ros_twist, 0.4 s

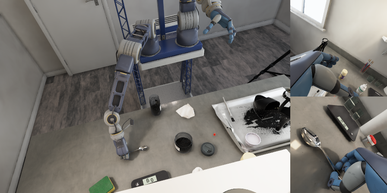R 851 -403 -3, 0 0 -100, 100 6 0, 4, tips 14 24 90, 16 45 91, 5 37 62, -8 34 56. L 683 82 448, 70 -61 -38, -61 -78 13, 81, tips 13 10 103, 18 -89 104, 3 -89 105, -11 -90 102. Camera 1288 -267 853, -68 2 -73, 19 97 -15

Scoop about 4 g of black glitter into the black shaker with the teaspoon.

right_twist: {linear: {x: 0.000, y: 0.000, z: 0.000}, angular: {x: 0.00, y: 0.00, z: 0.00}}
right_gripper: {position: 0.000}
right_thumb: {thumb_x: 0.002, thumb_y: 0.013, thumb_z: -0.003}
right_index: {index_x: 0.003, index_y: -0.002, index_z: -0.003}
right_middle: {middle_x: 0.000, middle_y: 0.000, middle_z: -0.007}
right_ring: {ring_x: 0.000, ring_y: 0.000, ring_z: -0.008}
left_twist: {linear: {x: 0.000, y: 0.000, z: 0.000}, angular: {x: 0.00, y: 0.00, z: 0.00}}
left_gripper: {position: 0.081}
left_thumb: {thumb_x: 0.000, thumb_y: 0.000, thumb_z: 0.000}
left_index: {index_x: 0.000, index_y: 0.000, index_z: 0.000}
left_middle: {middle_x: 0.000, middle_y: 0.000, middle_z: 0.000}
left_ring: {ring_x: 0.000, ring_y: 0.000, ring_z: 0.000}
